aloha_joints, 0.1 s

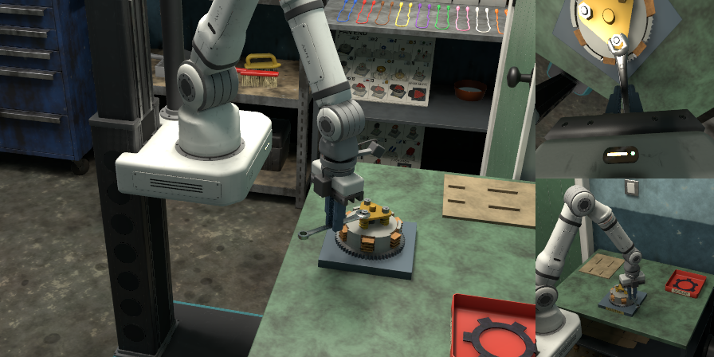R joints 36 24 125 0 31 98, 398 -247 107, 0 0 -100, 71 -70 0, 13. Torso joints 509. Base. Camera 555 -1464 890, -20 85 -49, 97 24 1
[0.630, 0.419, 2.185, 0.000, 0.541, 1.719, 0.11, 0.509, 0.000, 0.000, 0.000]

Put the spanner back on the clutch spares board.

[0.653, 0.423, 2.178, -0.001, 0.547, 1.686, 0.00, 0.509, 0.000, 0.000, 0.000]
